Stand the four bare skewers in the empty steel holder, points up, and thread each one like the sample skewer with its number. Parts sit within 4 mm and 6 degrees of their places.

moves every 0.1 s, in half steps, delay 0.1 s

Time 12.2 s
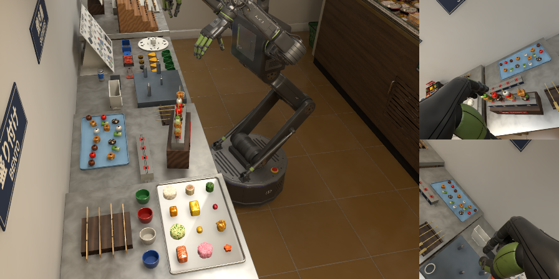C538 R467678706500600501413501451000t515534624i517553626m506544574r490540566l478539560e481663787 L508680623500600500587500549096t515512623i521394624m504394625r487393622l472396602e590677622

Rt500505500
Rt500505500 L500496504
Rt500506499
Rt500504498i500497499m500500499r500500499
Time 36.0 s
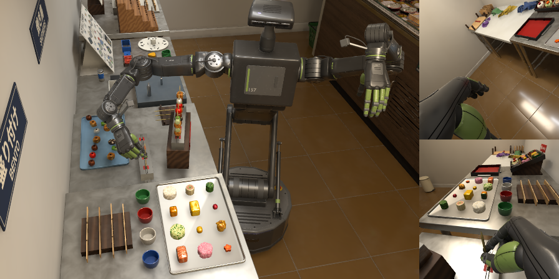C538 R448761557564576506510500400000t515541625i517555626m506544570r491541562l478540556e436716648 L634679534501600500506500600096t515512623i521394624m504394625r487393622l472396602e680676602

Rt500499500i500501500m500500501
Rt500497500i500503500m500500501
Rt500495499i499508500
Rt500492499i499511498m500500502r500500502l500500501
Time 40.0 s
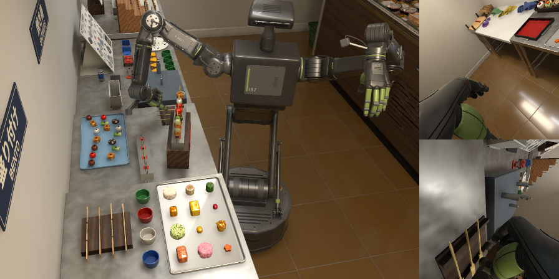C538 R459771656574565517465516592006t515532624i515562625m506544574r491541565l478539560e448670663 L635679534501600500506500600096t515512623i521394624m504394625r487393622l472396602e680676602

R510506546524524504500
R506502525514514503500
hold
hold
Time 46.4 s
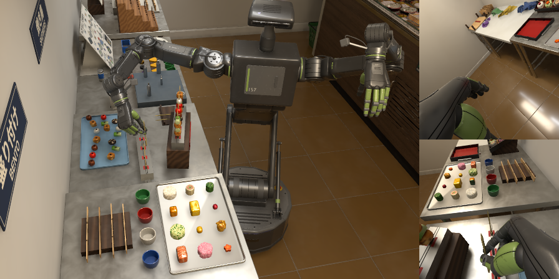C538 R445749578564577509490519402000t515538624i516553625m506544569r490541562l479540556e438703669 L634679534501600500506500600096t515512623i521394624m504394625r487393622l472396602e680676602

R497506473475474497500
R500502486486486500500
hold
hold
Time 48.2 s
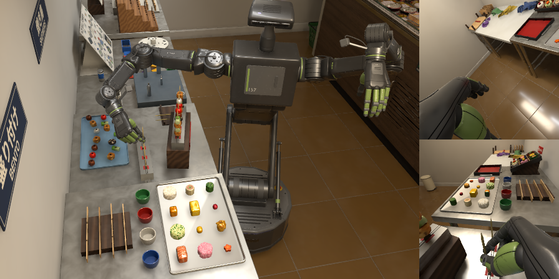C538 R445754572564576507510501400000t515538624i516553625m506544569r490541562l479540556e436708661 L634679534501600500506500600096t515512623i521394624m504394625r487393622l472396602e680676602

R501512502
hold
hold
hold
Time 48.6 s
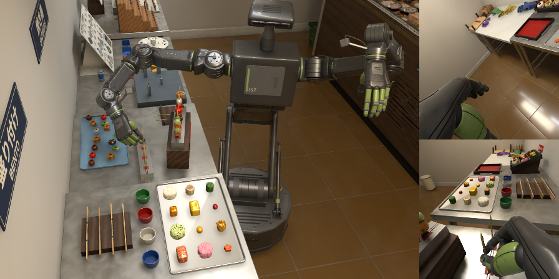C538 R445756572564576507510501400000t515538624i516553625m506544569r490541562l479540556e436708661 L634679534501600500506500600096t515512623i521394624m504394625r487393622l472396602e680676602

R502512499
R502524499
R502526499
R502520499
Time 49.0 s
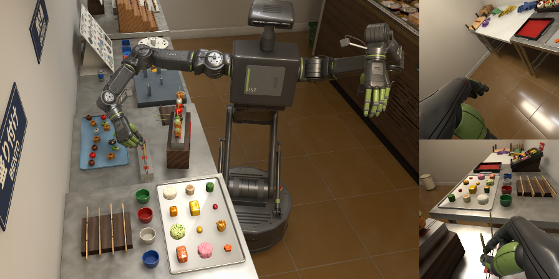C538 R445760571564576507510501401000t515538624i516553625m506544569r490541562l479540556e436709660 L634679534501600500506500600096t515512623i521394624m504394625r487393622l472396602e680676602

R503510501
hold
R501498502
hold
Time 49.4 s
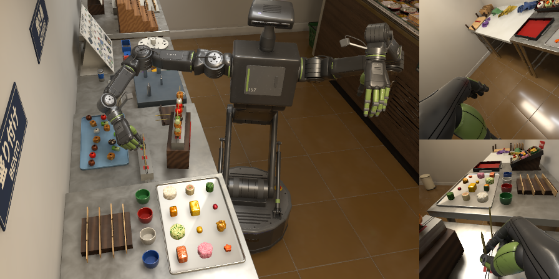C538 R445762571564576507510501400000t515538624i516553625m506544569r490541562l479540556e436709659 L634679534501600500506500600096t515512623i521394624m504394625r487393622l472396602e680676602

Ri500499500
Rt500501500
Rt500499500i500501500
Rt500496500i500503499
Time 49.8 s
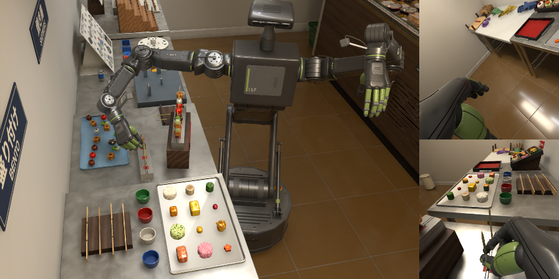C538 R444762571564576507510501400000t515538624i516554626m506544569r490541562l479540556e436709659 L634679534501600500506500600096t515512623i521394624m504394625r487393622l472396602e680676602

Rt500495500i499505500
Rt500494500i499508500m500500502r500500502l500500501
Rt500497500l500500502
Rm500499503r500500502
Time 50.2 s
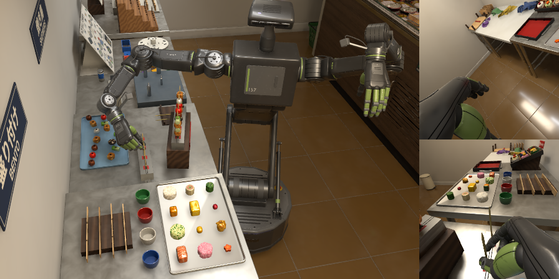C538 R444762571564576507510501400005t515532624i516560625m506544571r490540563l478540557e436709659 L634679534501600500506500600096t515512623i521394624m504394625r487393622l472396602e680676602

R498494501m500500502r500500502
R478484500m500500502l500500501
R460474500500502500500
R460476516511514502500m500500501r500500501
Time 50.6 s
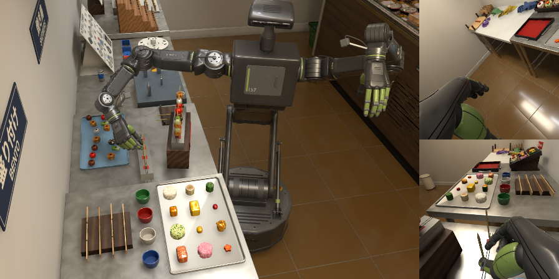C538 R441760571564576507510501400006t515532624i516562625m506544573r490540565l478540558e436710659 L634679534501600500506500600096t515512623i521394624m504394625r487393622l472396602e680676602

R473482536527528504500l501499501
R494492549535538506500
R513500554538540507500
R520506554539540506500
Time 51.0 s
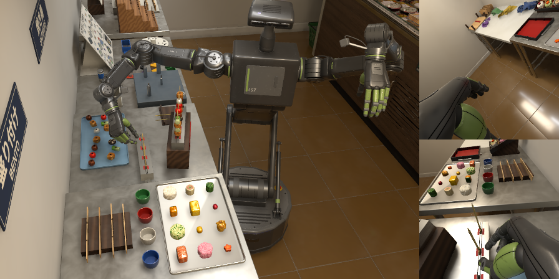C538 R437758579563577509488521403006t515532624i515562625m506544574r490540566l479539560e437706665 L634679534501600500506500600096t515512623i521394624m504394625r487393622l472396602e680676602

R520508554539540506500
R520508554539540506500
R520508554539540506500
R519508552539540506500
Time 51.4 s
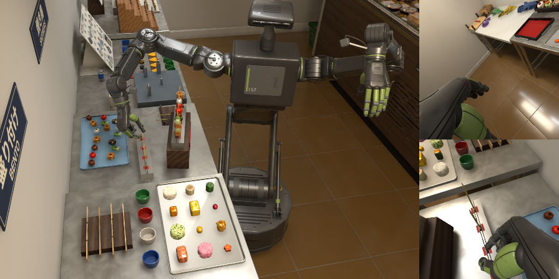C538 R441760590563577513460546421006t515532624i515562625m506544574r490540566l479539560e440696674 L634679534501600500506500600096t515512623i521394624m504394625r487393622l472396602e680676602

R519508552539540506500
R520508554539540506500
R520508554539542506500
R520508554541542505500
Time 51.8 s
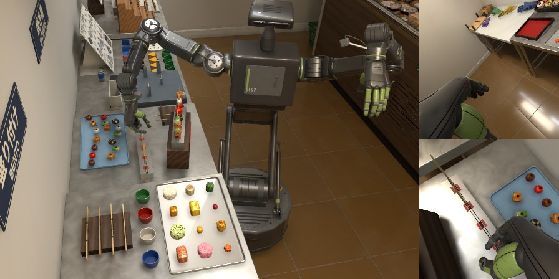C538 R445763602564575516438562452006t515532624i515562625m506544574r490540566l479539560e444686677 L634679534501600500506500600096t515512623i521394624m504394625r487393622l472396602e680676602

R519508552541540505500e508474490
R519508552540540507500
R517508553540540507500
R518510555539540506500
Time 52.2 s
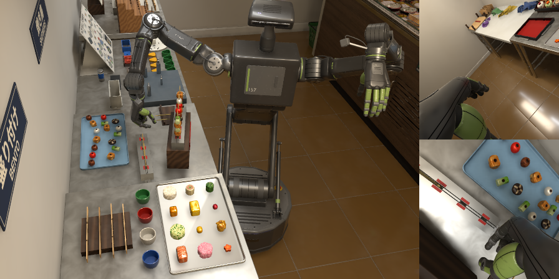C538 R449765614565573519427567493006t515532624i515562625m506544574r490540566l479539560e446679676 L634679534501600500506500600096t515512623i521394624m504394625r487393622l472396602e680676602

R520510554539540506500
R520510554539540506500
R518508555539540506500
R518510555539540506500
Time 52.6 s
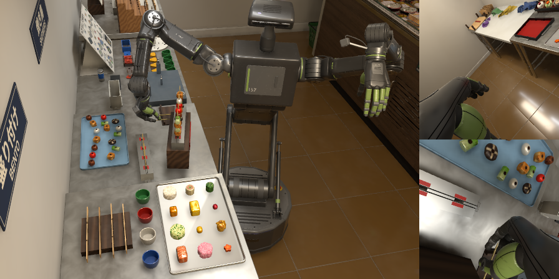C538 R453767625568571520428560534006t515532624i515562625m506544574r490540566l479539560e447675671 L635679534501600500506500600096t515512623i521394624m504394625r487393622l472396602e680676602

R518510555539540506500
R518510555541540505500
R518508555541540505500
R518510555539540506500
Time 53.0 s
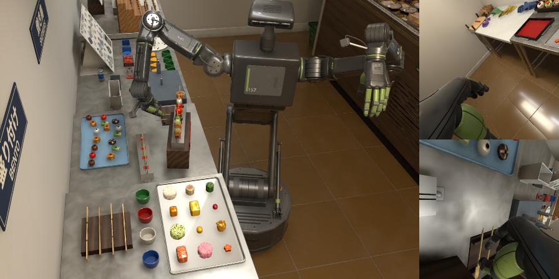C538 R457769637571567520441542569006t515532624i515562625m506544574r490540566l479539560e447673666 L635679534501600500506500600096t515512623i521394624m504394625r487393622l472396602e680676602

R517510556539540506500
R517510556539540506500
R517510553538538507500
R515506545532532506500
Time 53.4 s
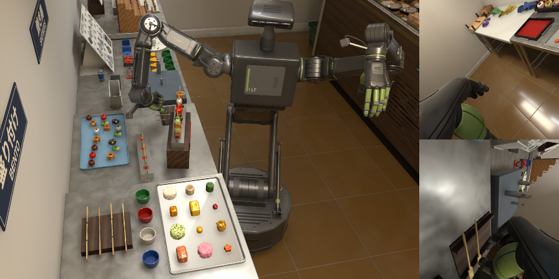C538 R460771649574565517465516592006t515532624i515562625m506544574r490540566l479539560e446674662 L635679534501600500506500600096t515512623i521394624m504394625r487393622l472396602e680676602

R513504535525526503500
R508502521515514502500
R504500507506504501500
hold
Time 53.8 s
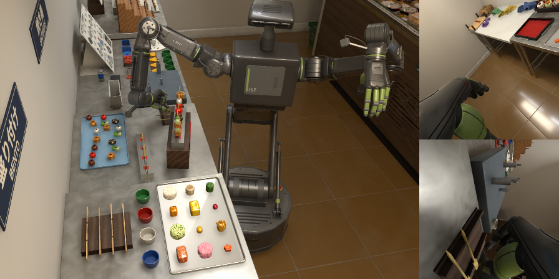C538 R462772655575564516479500598006t515532624i515562625m506544574r490540566l479539560e445675659 L634679534501600500506500600096t515512623i521394624m504394625r487393622l472396602e680676602

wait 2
R500498500
hold
R499500498
hold
R500498500
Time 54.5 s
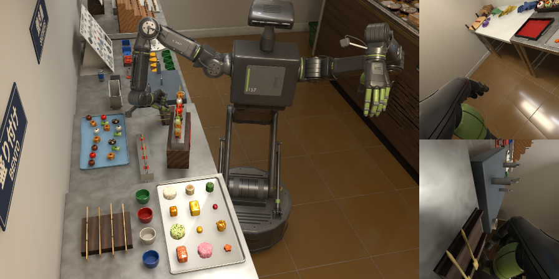C538 R462772655575564516479500598006t515532624i515562625m506544574r490540566l479539560e445676659 L635679534501600500506500600096t515512623i521394624m504394625r487393622l472396602e680676602

hold
hold
R503508501
R504520500
R503528501
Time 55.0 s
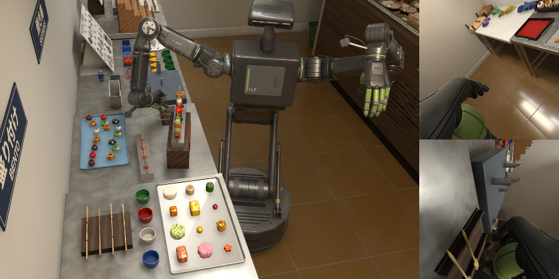C538 R462773655575564516479500598006t515532624i515562625m506544574r490540566l479539560e444676659 L635679534501600500506500600096t515512623i521394624m504394625r487393622l472396602e680676602

R501530502
R501524502
R502516499
R502508499
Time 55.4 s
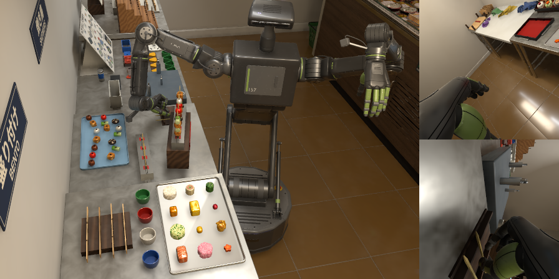C538 R462779655575564516479500598006t515532624i515562625m506544574r490540566l479539560e442681658 L634679534501600500506500600096t515512623i521394624m504394625r487393622l472396602e680676602

hold
hold
hold
Rt499505500i500496500
hold
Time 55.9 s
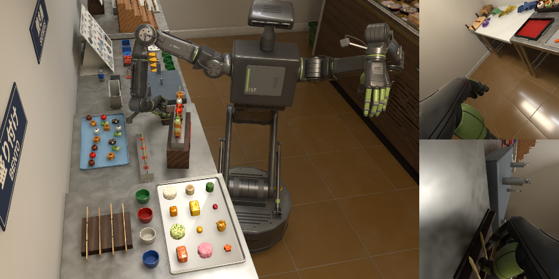C538 R462780655575564516479500598006t515532624i515562625m506544574r490540566l479539560e442682657 L635679534501600500506500600096t515512623i521394624m504394625r487393622l472396602e680676602

Ri501495500
Rt500504500i500495500
Rt500504500i500495500
Rt500504500i500495500
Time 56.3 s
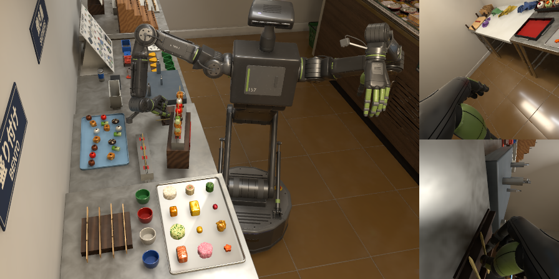C538 R462780655575564516479500598000t515538624i516556626m506544574r490540566l479539560e442682657 L634679534501600500506500600096t515512623i521394624m504394625r487393622l472396602e680676602

Rt501505500i501495500
Rt501503499i501496499r500500499
Ri501496498m500500498r500500498l500500498
Rm500500497r500500497
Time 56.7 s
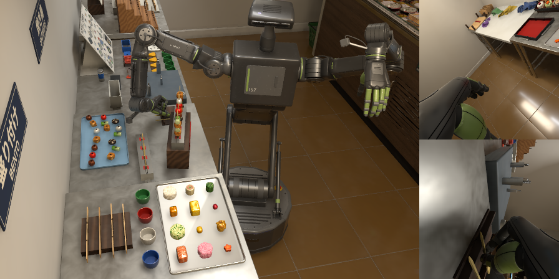C538 R462780655575564516479500598000t515538625i517553626m506544574r490540566l479539559e442682657 L635679534501600500506500600096t515512623i521394624m504394625r487393622l472396602e680676602

Ri500500499m500500497l500500498
Ri500500499m500500497r500501498l500501498
hold
R500486500
R502462499
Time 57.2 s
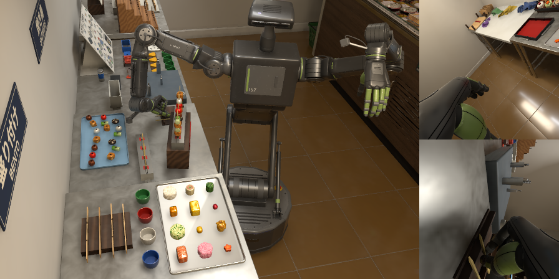C538 R462780655575564516479500598000t515537625i517551625m506544570r490541562l479540556e442682657 L635679534501600500506500600096t515512623i521394624m504394625r487393622l472396602e680676602

R498440489494494499500
R493426471485484498500
R487420449473474496500
R480420432466466495500e526464533
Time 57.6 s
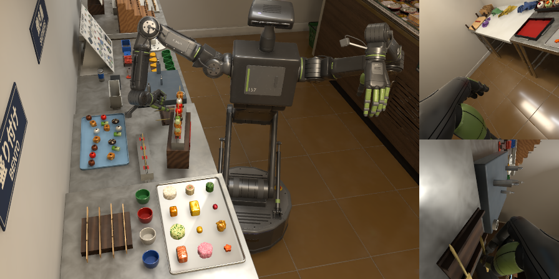C538 R461770652574565517474505596000t515537625i517551625m506544569r491541562l479540556e446673660 L634679534501600500506500600096t515512623i521394624m504394625r487393622l472396602e680676602

R478422424462460493500
R477424422460458493500
R477428422460458493500
R479432426460460493500
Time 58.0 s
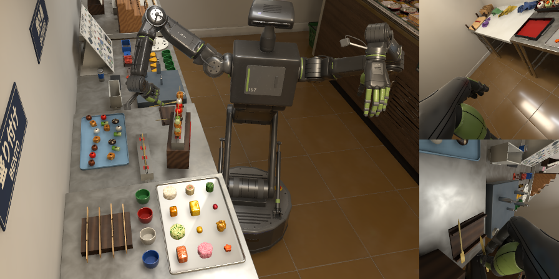C538 R456753636572567519449531580000t515537625i517551625m506544569r491541562l479540556e451667666 L635679534501600500506500600096t515512623i521394624m504394625r487393622l472396602e680676602

R481446434460460493500
R483464444461460494500
R487482454461460494500t502506498i500501499r499500499
R487492458460460493500
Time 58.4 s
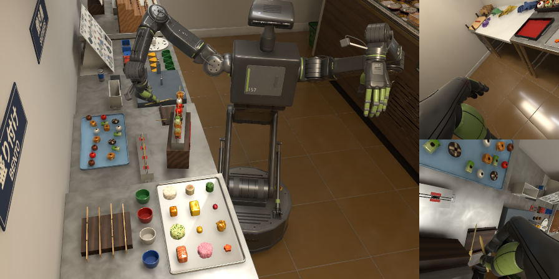C538 R451742621569570521430556545000t515537625i517551625m506544569r490541562l479540556e450670672 L635679534501600500506500600096t515512623i521394624m504394625r487393622l472396602e680676602

R491496463460460493500
R490500466458460494500
R491504468459460495500
R492508469461460494500
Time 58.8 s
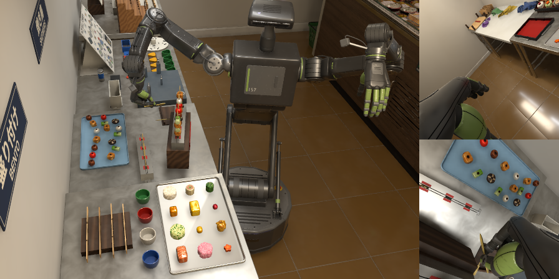C538 R449741614567572520426567509000t515537625i517551625m506544569r490541562l479540556e449675677 L634679534501600500506500600096t515512623i521394624m504394625r487393622l472396602e680676602

R492510469461458494500
R491510470459458495500
R492510472458460494500
R492508472460460493500
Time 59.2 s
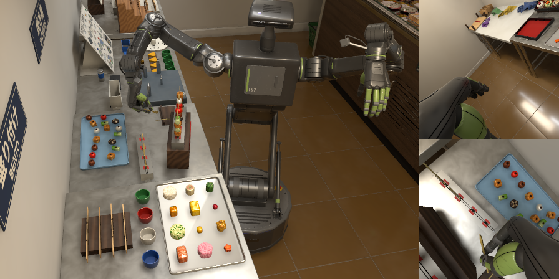C538 R447744607564575518433566466000t515537625i517551625m506544569r490541562l478540556e447682682 L635679534500600500506500600096t515512623i521394624m504394625r487393622l472396602e680676602

R492508472461460494500
R491510470459460495500
R491510470459460495500
R493510471459458495500
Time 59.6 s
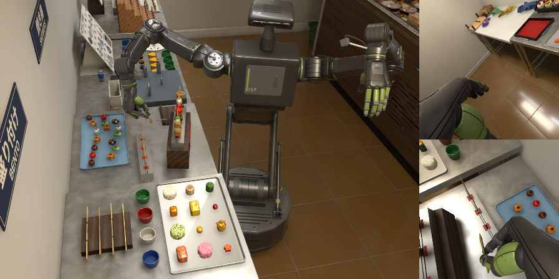C538 R445746600563576514452553431000t515537625i517551625m506544569r490541562l478540556e445691685 L634679534500600500506500600096t515512623i521394624m504394625r487393622l472396602e680676602

R493510471461458494500
R491510470461458494500
R491510470459460495500
R492510472459460495500
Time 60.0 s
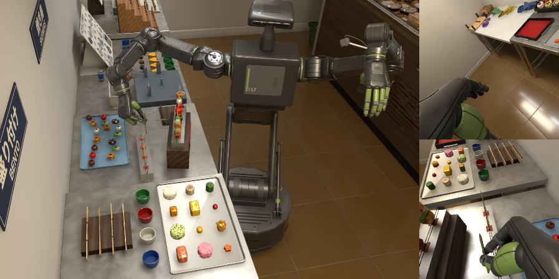C538 R443749594563577511479530407000t515537625i517551625m506544569r490541562l478540556e442700682 L634679534500600500506500600096t515512623i521394624m504394625r487393622l472396602e680676602

R493510474463462495500
R495508477469468496500
R498504485479480497500
hold
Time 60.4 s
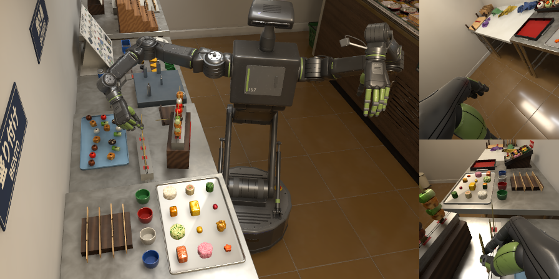C538 R441751588564576507506504400000t515537625i517551625m506544569r490541562l478540556e439707675 L634679534501600500506500600096t515512623i521394624m504394625r487393622l472396602e680676602

R503498501498498501500
hold
hold
hold
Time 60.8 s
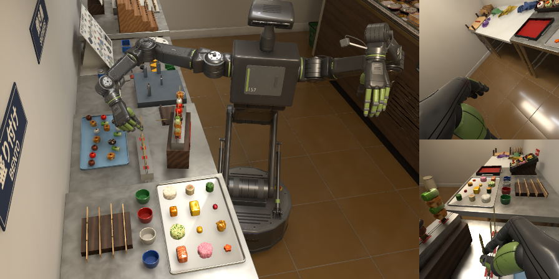C538 R441751587564577506510500400000t515537625i517551625m506544569r490541562l478540556e439707674 L634679534501600500506500600096t515512623i521394624m504394625r487393622l472396602e680676602

hold
R504498502
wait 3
R502504496502500499500
R503510493
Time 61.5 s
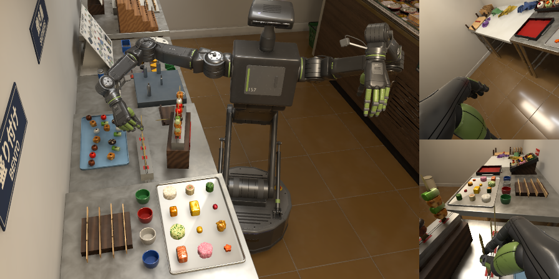C538 R441751587564577506510500400000t515537625i517551625m506544569r490541562l478540556e439707674 L634679534501600500506500600096t515512623i521394624m504394625r487393622l472396602e680676602

R504512495
R503510501
R503512501
R503512501
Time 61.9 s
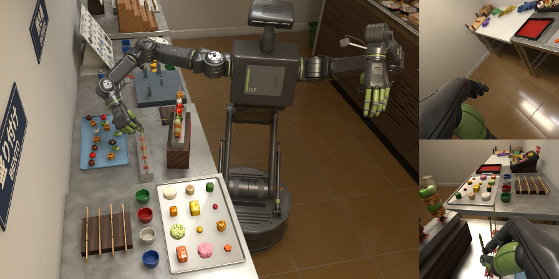C538 R441754586565576507510501400000t515537625i517551625m506544569r490541562l478540556e438708673 L634679534501600500506500600096t515512623i521394624m504394625r487393622l472396602e680676602

hold
R501500502
hold
hold
R502510499
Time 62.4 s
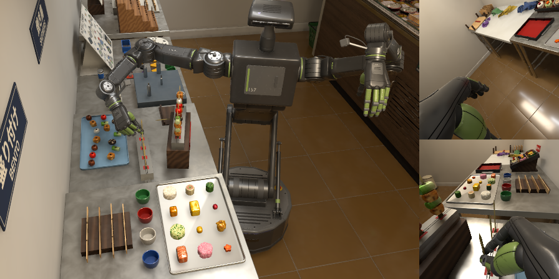C538 R441756587565576507510500400000t515537625i517551625m506544569r490541562l478540556e438708673 L634679534501600500506500600096t515512623i521394624m504394625r487393622l472396602e680676602

R503522498
R503526498
R502522499
R502512499
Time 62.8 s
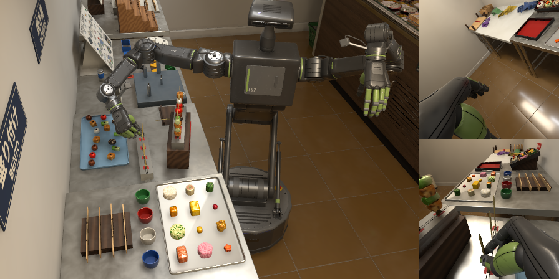C538 R441760586565576507510501400000t515537625i517551625m506544569r490541562l478540556e438708672 L634679534501600500506500600096t515512623i521394624m504394625r487393622l472396602e680676602

hold
hold
R501498502t500504499
Rt500501500
